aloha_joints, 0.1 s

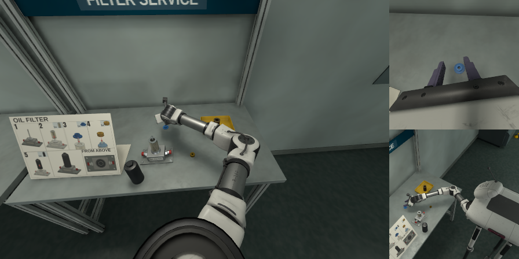R joints 39 78 -93 89 -130 46 39, 943 122 89, 68 28 -68, 39 -92 1, 45. Torso joints 664. Base. Head -5 44. Camera 252 -7 659, 71 -6 -70, -9 -100 0
[0.682, 1.366, -1.626, 1.547, -2.266, 0.809, 0.682, 0.41, 0.664, 0.000, 0.000, 0.000, -0.088, 0.775]

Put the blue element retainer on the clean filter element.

[0.654, 1.324, -1.640, 1.484, -2.318, 0.781, 0.698, 0.41, 0.664, 0.000, 0.000, 0.000, -0.086, 0.774]
